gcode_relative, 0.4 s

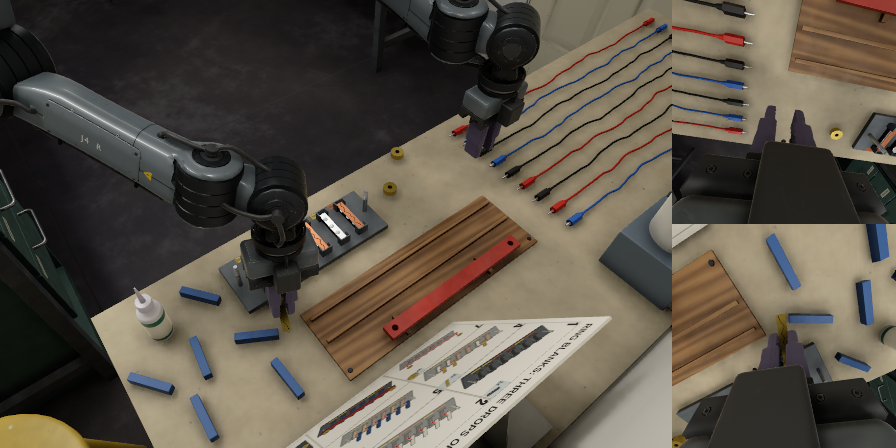R 404 -84 60, 13 -13 -98, -16 -98 11, 11. L 309 340 105, 0 0 -100, 15 -99 0, 22. Base. Camera 747 -177 710, -53 28 -80, 47 88 0

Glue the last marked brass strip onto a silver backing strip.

T1 G91 G1 X-59.2 Y73.5 Z0.6 A2.6 B-6.2 C8.7 S0.0
